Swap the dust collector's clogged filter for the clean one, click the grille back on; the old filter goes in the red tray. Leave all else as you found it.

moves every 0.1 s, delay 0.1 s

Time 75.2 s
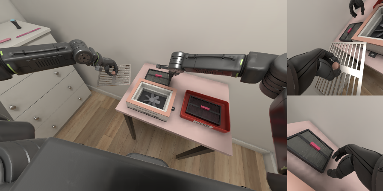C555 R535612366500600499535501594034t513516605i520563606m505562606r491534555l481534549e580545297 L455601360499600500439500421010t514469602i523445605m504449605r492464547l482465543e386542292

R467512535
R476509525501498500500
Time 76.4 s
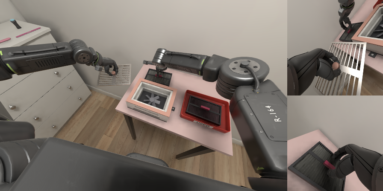C555 R523617378500600500532500595034t513516605i520563606m505562606r491534555l481534549e565552301 L455601360500600500439500421010t514469602i523445605m504449605r492464547l482465543e387542292

hold
hold
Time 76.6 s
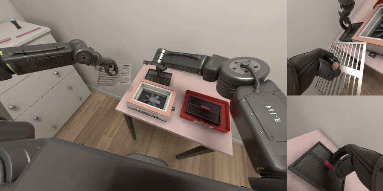C555 R524617378500600500532500595034t513516605i520563606m505562606r491534555l481534549e565552301 L455601360500600500439500421010t514469602i523445605m504449605r492464547l482465543e387542292

R501499498
Lt500496499
hold
R501500499t500504500i500495500m500496500l501499501
R501504499t500506500i500493500m500494500
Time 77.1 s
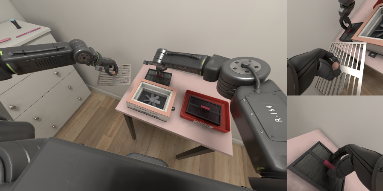C555 R524617378500600500532500595034t513516605i520563606m505562606r491534555l481534549e565552301 L455601360500600500439500421010t514470603i523445605m504449605r492464547l482465543e387542292

R501510499i500493500
R501514499t500506500i500493500m500494500
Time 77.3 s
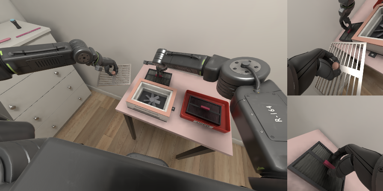C555 R524618378500600500532500595025t513520605i520558606m505558606r491534556l482533550e565552301 L455601360500600500439500421010t514470603i523445605m504449605r492464547l482465543e387542292

R502515499t500505500i500493500m500494500e495508500
R502511499t500505500i500493500m500494500
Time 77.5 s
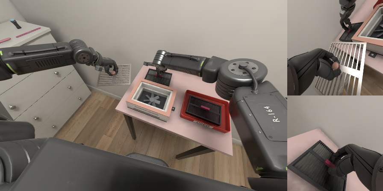C555 R524620378500600500532500595019t513523605i520554606m505555606r491534556l482533550e565554301 L455601360500600500439500421010t514470603i523445605m504449605r492464547l482465543e387542292

Rt500505499i500494499m500494499
R500501499t500505499
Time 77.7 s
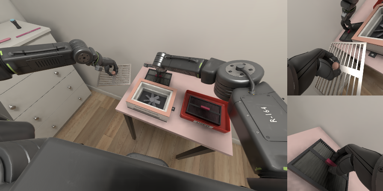C555 R524622378500600500532500595012t513526605i520550606m505551606r491534556l482533550e564554301 L455601360500600500439500421010t514470603i523445605m504449605r492464547l482465543e387542292

Ri499496499m500498499
Rt500508498i499495499m500497499r500500498l500500498
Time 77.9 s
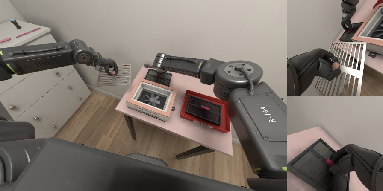C555 R524623379500600500532500595010t513527605i520549606m505549605r491534556l482533550e564554301 L455601360500600500439500421010t514470603i523445605m504449605r492464547l482465543e387542292

Rt501509497i499495498m500497498l501500498
Rt501510497i499494498m500496498r500500497
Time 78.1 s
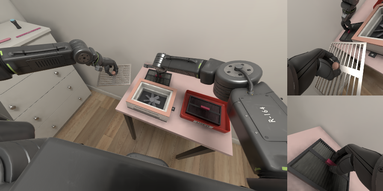C555 R524623379500600500532500595008t513528604i520548606m505549605r491534554l482533548e564554301 L455601360500600500439500421010t514470603i523445605m504449605r492464547l482465543e387542292

R501498498l501501498
R501494498r500500498
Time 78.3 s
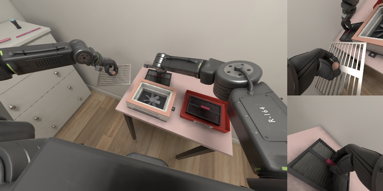C555 R524623379500600500532500595008t513528604i520548606m505549605r491534553l483533548e564554301 L455601360500600500439500421010t514470603i523445605m504449605r492464547l482465543e387542292

R501487498r500500498l500500498
R500475499
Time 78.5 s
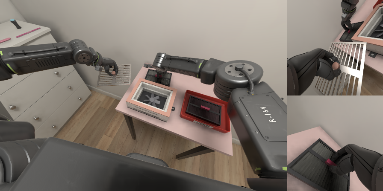C555 R524621378500600500532500595008t513528604i520548606m506549605r491534552l482534546e564554301 L455601360500600500438500421010t514470603i523445605m504449605r492464547l482465543e387542292

R500465499r500500498l500500498
R501456499
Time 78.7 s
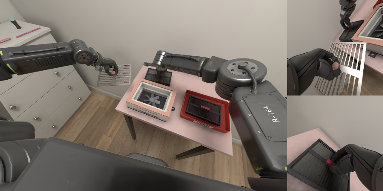C555 R524615379500600500532500595008t513528604i520548606m506549605r491534551l482534545e565551301 L455601360500600500438500421010t514470603i523445605m504449605r492464547l482465543e387542292

R501454498r500500498l500501498e505474498
R501458498
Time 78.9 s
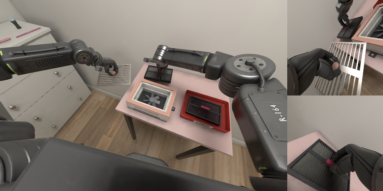C555 R524609379500600500532500595008t513528604i520548606m506549605r492534550l482534544e567547300 L455601360500600500438500421010t514470603i523445605m504449605r492464547l482465543e387542292

R500468498r500501498
R501480499
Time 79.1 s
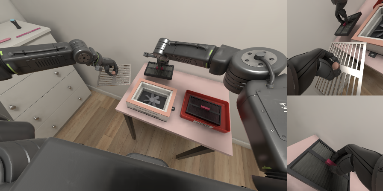C555 R524603379500600500532500595008t513528604i520548606m506549605r492534549l482534544e567543300 L455601360500600500439500421010t514470603i523445605m504449605r492464547l482465543e387542292

hold
hold
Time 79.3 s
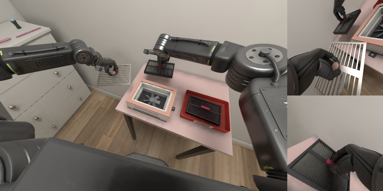C555 R524601379500600500532500595008t513528604i520548606m506549605r492535548l482534544e567542300 L455601360500600500439500421010t514470603i523445605m504449605r492464547l482465543e387542292

Rr500501499l500501499
hold
hold
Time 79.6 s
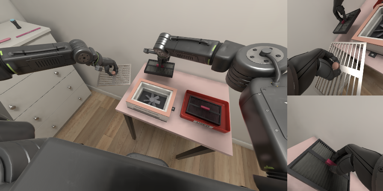C555 R524601379500600500532500595008t513528604i520548606m506549605r492535547l482535543e567542300 L455601360500600500439500421010t514470603i523445605m504449605r492464547l482465543e387542292

R499499491500500501500
R496499482500501502500
R492499467500502503500
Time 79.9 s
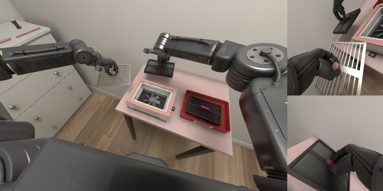C555 R524601377499600500532501595008t513528604i520548606m506549605r492536547l482535543e569542300 L455601360500600500438500421010t514470603i523445605m504449605r492464547l482465543e387542292

R489499454499503503500e519491494
R486499443499504504500e519486493
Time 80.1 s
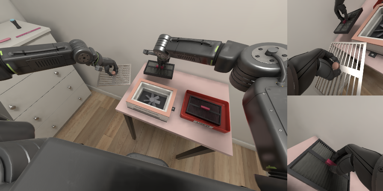C555 R522601371498600500533501594008t513528604i520548606m506549605r492536547l482535543e572541299 L455601360500600500438500421010t514470603i523445605m504449605r492464547l482465543e386542292

R484499437498505504500e513478493
R483499434498505504500e506471493
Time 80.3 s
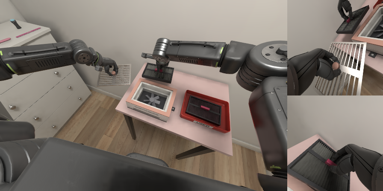C555 R520601364496600500535502594008t513528604i520548606m506549605r492536547l482535543e575538298 L455601360500600500439500421010t514470603i523445605m504449605r492464547l482465543e386542292

R483499434497505504500e500467493
R483499435497504504500e494464493
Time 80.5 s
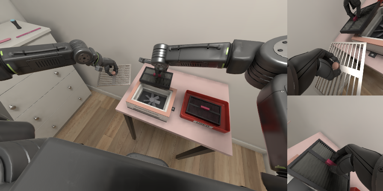C555 R516601351493600499538503592008t513528604i520548606m506549605r492536547l482535543e575533296 L455602360500600500438500421010t514470603i523445605m504449605r492464547l482465543e386542292

R485500439497504504500t502510497r500501499e493471494
R488500450497504503500e493480496
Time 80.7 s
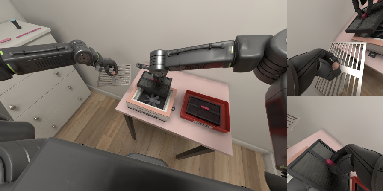C555 R514601343491600499539505592008t513528604i520548606m506549605r492536547l482535543e574527295 L455602360500600500438500421010t514470603i523445605m504449605r492464547l482465543e387542292

R492501463e493485497
R495503478498502502500e492488498
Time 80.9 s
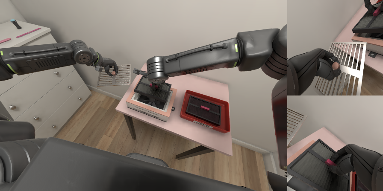C555 R512601335489599498541507591008t513528604i520548606m506549605r492536547l482535543e573525295 L455602360500600500438500421010t514470603i523445605m504449605r492464547l482465543e387542292

R498505489499501501500e492491499
R500505495e494495500
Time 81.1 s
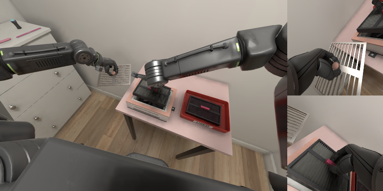C555 R511602332488599497542508590008t513528604i520548606m506549605r492536547l482535543e572523295 L455602360500600500438500421010t514470603i523445605m504449605r492464547l482465543e387542292

R501503498
hold
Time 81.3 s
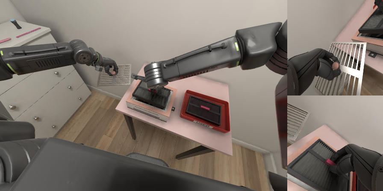C555 R511603331488599497542508590008t513528604i520548606m506549605r492536547l482535543e571522294 L455602360500600500439500421010t514470603i523445605m504449605r492464547l482465543e387542292

hold
hold
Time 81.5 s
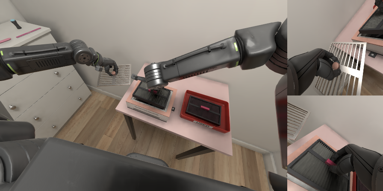C555 R511603331488599496542508590008t513528604i520548606m506549605r492536547l482535543e571522295 L455602360500600500438500421010t514470603i523445605m504449605r492464547l482465543e387542292

R500505499500499501500
R501509499499499501500
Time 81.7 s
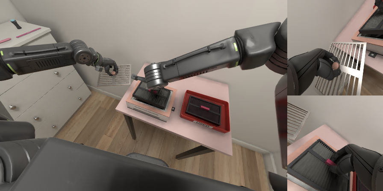C555 R511603331488599496542508590008t513528604i520548606m506549605r492536547l482535543e571522295 L455602360500600500438500421010t514470603i523445605m504449605r492464547l482465543e387542292

R504510501
R507507502
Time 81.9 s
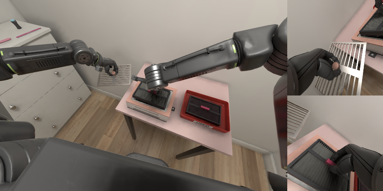C555 R511605331488599496542509591008t513528604i520548606m506549605r492536547l482535543e572524295 L455602360500600500439500421010t514470603i523445605m504449605r492464547l482465543e387542292

R506506501502500498500
R502506499504500495500
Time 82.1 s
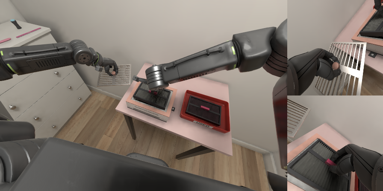C555 R512606332488599496542509590008t513528604i520548606m506549605r492536547l482535543e572524295 L455602360500600500439500421010t514470603i523445605m504449605r492464547l482465543e387542292

R498508497505500493500
R497509496504500492500
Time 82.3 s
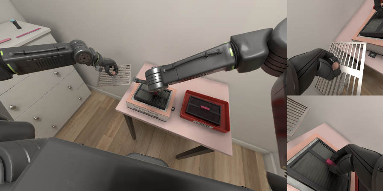C555 R512608332492600498542505591008t513528604i520548606m506549605r492536547l482535543e570525296 L455602360500600500439500421010t514470603i523445605m504449605r492464547l482465543e387542292

R498507497503500494500
hold
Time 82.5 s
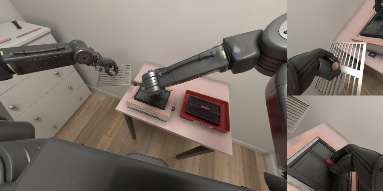C555 R512609332496600500542502591008t513528604i520548606m506549605r492536547l482535543e567525297 L455602360500600500439500421010t514470603i523445605m504449605r492464547l482465543e387542292

hold
hold
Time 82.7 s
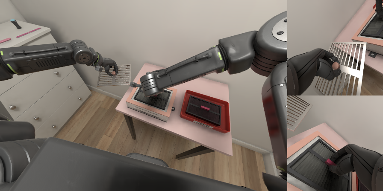C555 R512610332497600501542500591008t513528604i520548606m506549605r492536547l482535543e566525297 L455602360500600500439500421010t514470603i523445605m504449605r492464547l482465543e387542292

hold
R500499499
R500502499
R500508499
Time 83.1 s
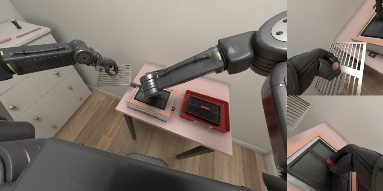C555 R511610332497600501542500591008t513528604i520548606m506549605r492536547l482535543e566526297 L455602360500600500438500421010t514470603i523445605m504449605r492464547l482465543e387542292

R500513498
R500516498
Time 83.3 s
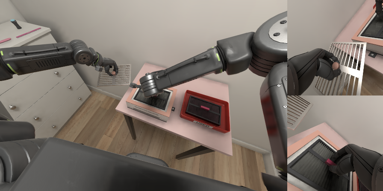C555 R511612332497600501542500591008t513528604i520548606m506549605r492536547l482535543e566527298 L455602360500600500439500421010t514470603i523445605m504449605r492464547l482465543e387542292

R501513498e496507503
hold
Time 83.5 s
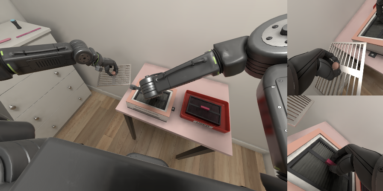C555 R511615331497600501542501591008t513528604i520548606m506549605r492536547l482535543e565529298 L455602360500600500439500421010t514470603i523445605m504449605r492464547l482465543e387542292

R501503499
hold
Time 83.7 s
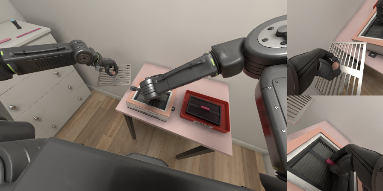C555 R512615332497600501542500591008t513528604i520548606m506549605r492536547l482535543e565529298 L455602360500600500439500421010t514470603i523445605m504449605r492464547l482465543e387542292

hold
Rt503510497m499497499
Rt502507498i499495498
R500500499t501502500i500498500m500499500
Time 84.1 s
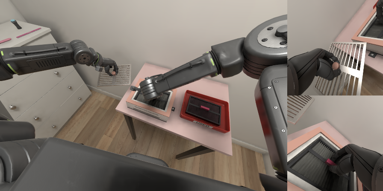C555 R511615332497600501542500591008t513527604i520548606m505549605r492536547l482535543e565529298 L455602360500600500439500421010t514470603i523445605m504449605r492464547l482465543e387542292

R500498499t500499500i500501500m501500500 L502499498
R500492499t500499500i500502500m501502500 L507499495499501500500
R501485498t500498500i500502500m500502500 L516499491498503501500
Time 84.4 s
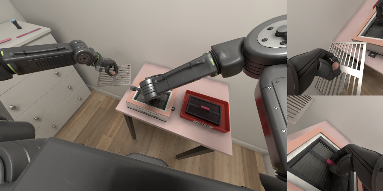C555 R511615332497600501542500591010t513526605i521549606m506549605r492536547l482535543e565528298 L455602360500600500438500421010t514470603i523445605m504449605r492464547l482465543e387542292

R506476497500498500500t500498500i500503500m500503500 L529499484496506503500
R513471495500497500500t500495500i500507500m500506500r500499501l500499501 L542499477495509504500
